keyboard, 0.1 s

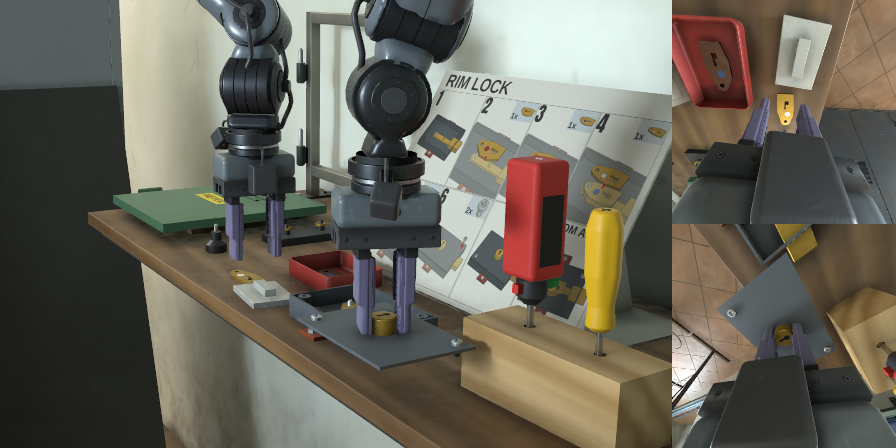R 47 296 870, 0 100 0, 99 0 13, 25. L -101 319 1213, 0 100 0, -93 0 -38, 41. Base. Camera 367, 0 23 97, 100 -1 0

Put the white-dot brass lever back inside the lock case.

R> x25 L> a3 f6 w4 q2
